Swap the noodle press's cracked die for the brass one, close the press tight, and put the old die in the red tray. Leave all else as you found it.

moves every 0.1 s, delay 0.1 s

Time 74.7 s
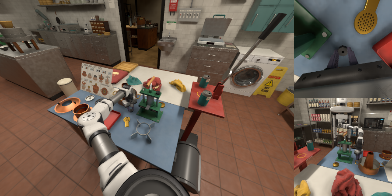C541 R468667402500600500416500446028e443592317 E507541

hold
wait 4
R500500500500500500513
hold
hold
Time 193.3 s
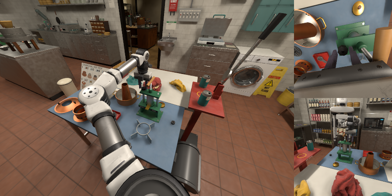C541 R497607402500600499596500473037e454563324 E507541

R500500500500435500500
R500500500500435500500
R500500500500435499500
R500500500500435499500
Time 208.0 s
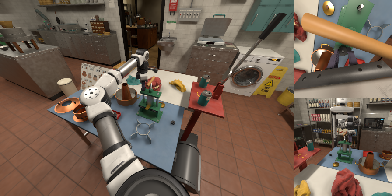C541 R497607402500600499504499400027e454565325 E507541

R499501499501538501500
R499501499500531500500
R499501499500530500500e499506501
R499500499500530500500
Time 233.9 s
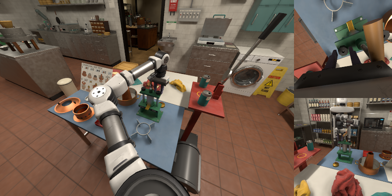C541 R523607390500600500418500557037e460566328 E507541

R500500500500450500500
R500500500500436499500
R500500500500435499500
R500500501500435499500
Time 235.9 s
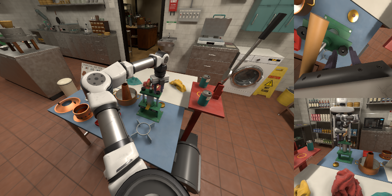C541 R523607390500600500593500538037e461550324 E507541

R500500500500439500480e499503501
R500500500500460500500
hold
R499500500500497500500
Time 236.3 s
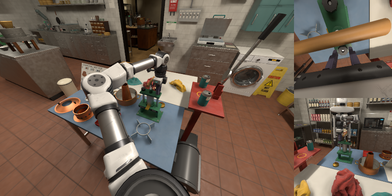C541 R523607390500600500540500592029e461552325 E507541

R500500500500504500500
R500500500500525500500
R500500500500548500500
R500500500500562500500
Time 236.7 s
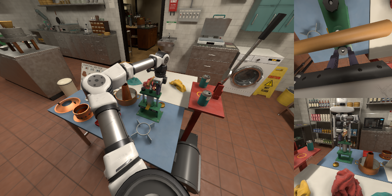C541 R523607390500600500548500588028e461552325 E507541

R500500500500565500500
R500500501500565500500
R500500501500565500500
R500500501501565500500
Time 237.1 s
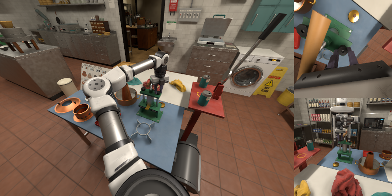C541 R523607390500600500598500520028e460557326 E507541

R500500501501565500500
R500500501501565500500
R501500501501565500500
R501500501501565500500
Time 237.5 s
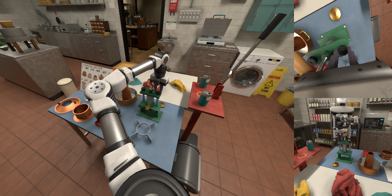C541 R523607390500600500577499436028e459560327 E507541

R501500500501565500500
R501500500501565500500
R501500500501565500500
R501500500501565500500
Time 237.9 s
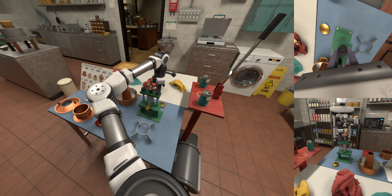C541 R523607390500600499498499400028e459563327 E507541

R501500500501565500500e500510502
R501500500501565500500
R501500499500565500500e499496498
R501500499500565500500
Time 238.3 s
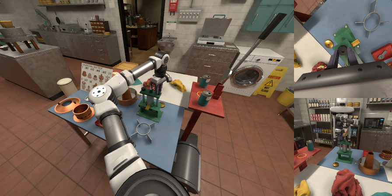C541 R523607390499600500421500439028e460566328 E507541

R501500499500565500500
R500500499500566500500
R500500499500561500510
R500500499500540500509
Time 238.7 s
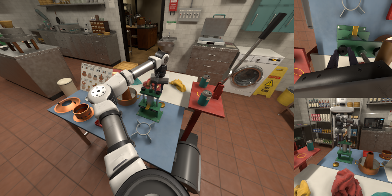C541 R523607390500600500403500525028e459566328 E507541

R500500499499517500500
hold
hold
hold
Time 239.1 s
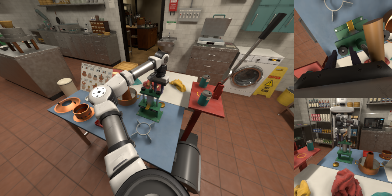C541 R523607390500600500418500557038e460567328 E507541

hold
hold
R500500500500476500500
R500500500500451500500
R500500500500437500500
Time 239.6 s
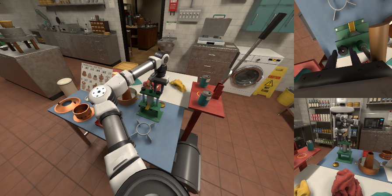C541 R523607390500600500408500539037e460566328 E507541

R500500500500436500500
R500500500500436500500
R500500500500436500500
R500500500500436500500
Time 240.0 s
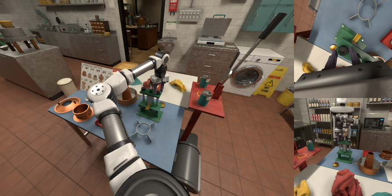C541 R523607390500600500411500454037e460563328 E507541

R500500500500435499500
R500499500500435499500
R500500500500436500500
R500500500500436500500
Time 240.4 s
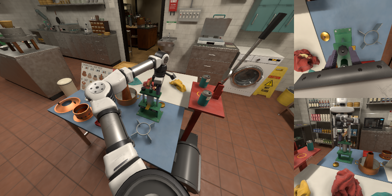C541 R523607390500600500470500405037e459560327 E507541

R500500500500436500500
R500500500500436499500
R500499501500436499500
R500500500500436500500
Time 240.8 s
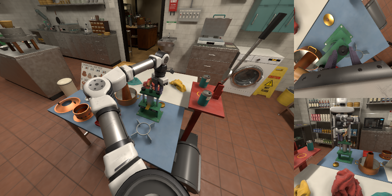C541 R523607390500600500563500423037e460556326 E507541

R500500500500436500500
R501500500500436500500
R500499500500436499500
R500499500500436499500e500496499
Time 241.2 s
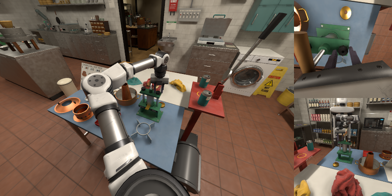C541 R523607390500600500600500500037e461552325 E507541

R500500500500436500500e499501500
R500501500500436500500
R500501500500436500500e500503501
R500499500500436500500
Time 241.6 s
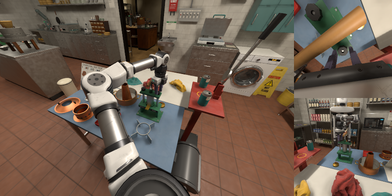C541 R523607390500600500563500578037e461550324 E507541

R500500500499436499500
R500499500500435499500
R500500500500439500480
R500500500500460500500
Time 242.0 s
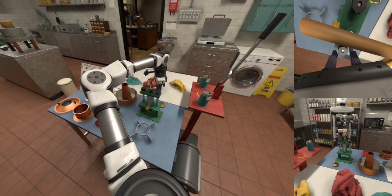C541 R523607390500600500479500598037e461548323 E507541

hold
hold
hold
hold
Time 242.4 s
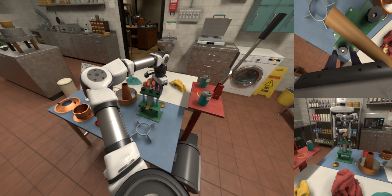C541 R523607390500600500457500590037e462546323 E507541

hold
hold
hold
hold
R500500500500521500500e497508502
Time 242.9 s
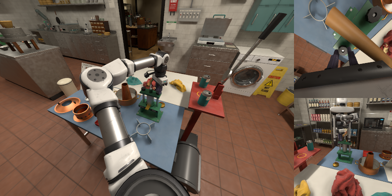C541 R523607390500600500457500590027e462546323 E507541

R500500500500542500500
R500500500500554500500
R500500500500554501500
R500500500500554501500
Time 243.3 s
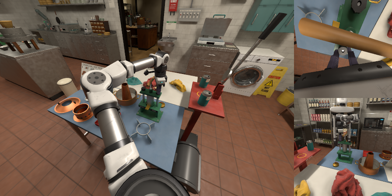C541 R523607390500600500501500600027e461549324 E507541

R500500500500555500500
R500500500500555500500
R500500500500555500500
R500500500500555500500
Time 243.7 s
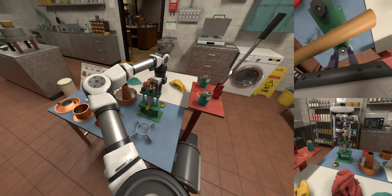C541 R523607390500600500569500572027e460553325 E507541

R500500500500555500500
R500500500500555500500
R500500501500555500500
R500500501500555500500
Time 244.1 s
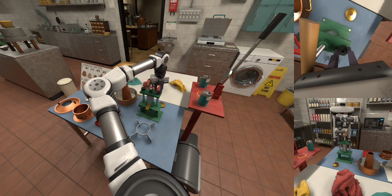C541 R523607390500600500600500504027e460557326 E507541

R500500501501555500500
R500500500501555500500
R500500500500555500500
R501500500500555500500
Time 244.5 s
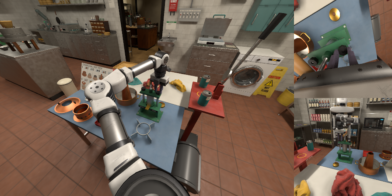C541 R523607390500600500575500434027e459560327 E507541

R501500500500555500500
R501500500500555500500
R501500500500555500500
R501500500501554500500
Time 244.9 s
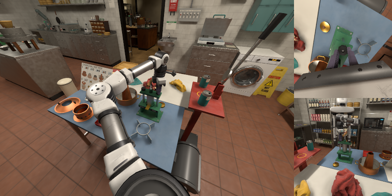C541 R523607390500600500509500400027e459563327 E507541

R501500500501553500500
R501500500501545500500
R501500500500537500500
R501500500500531500500
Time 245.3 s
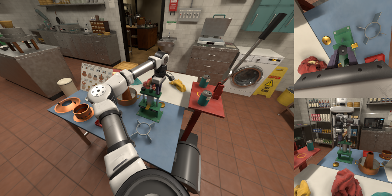C541 R523607390500600500442500418027e460565328 E507541

R501500499500530500500
R501500499500530500500
R501500499500530500500
R501500499500530500500e500495499
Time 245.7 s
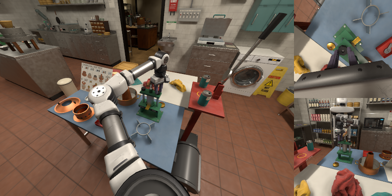C541 R523607390500600500416500445027e460566328 E507541

R500500499500530500500
R500500499500531500500e499494498
R500500500500530500500
R500500500500524500500
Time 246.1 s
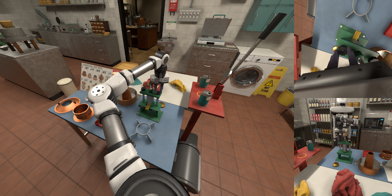C541 R523607390500600500401500487027e459564328 E507541

R500500500500499500500
hold
hold
hold
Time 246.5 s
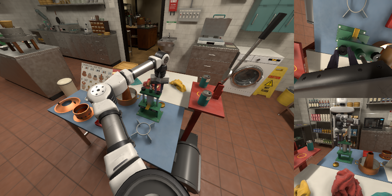C541 R523607390500600500400500498027e460564328 E507541

hold
R500500500500514500500
R500500500500528500513
R500500500500526500500
R500500500500513500500
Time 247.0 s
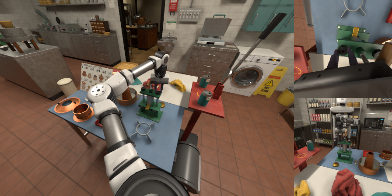C541 R523607390500600500401500514027e459564328 E507541

hold
hold
hold
hold
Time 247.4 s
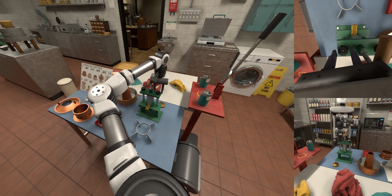C541 R523607390500600500403500525040e459565328 E507541

hold
R500495500
R500489500
R499478498
R498469495
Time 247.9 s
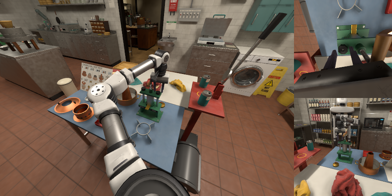C541 R523604390500600500403500525040e460564328 E507541

R494463487
R490462478500500500530
R484467466e477478477
R480474457e470474468
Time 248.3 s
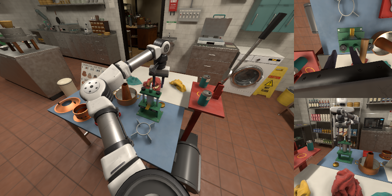C541 R520590384500600500403500525040e458557325 E507541

R478484451e466480464
R478492452
R482497462
R488499475
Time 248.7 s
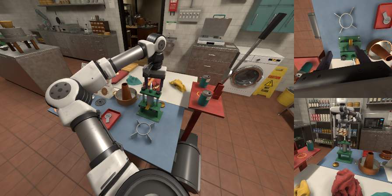C541 R511584366500600501403500525070e445550312 E507541

R495500487
hold
hold
hold
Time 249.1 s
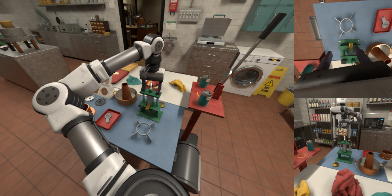C541 R509584361500600500403500525070e441550307 E507541

hold
hold
hold
hold
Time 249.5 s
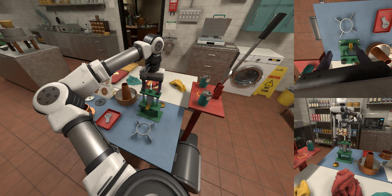C541 R509584361500600500403500525070e441550307 E507541

hold
hold
hold
hold
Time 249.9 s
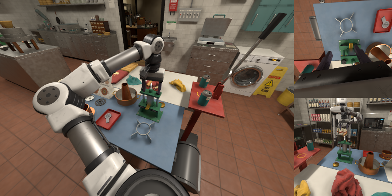C541 R509584361500600500403500525070e441550307 E507541

done
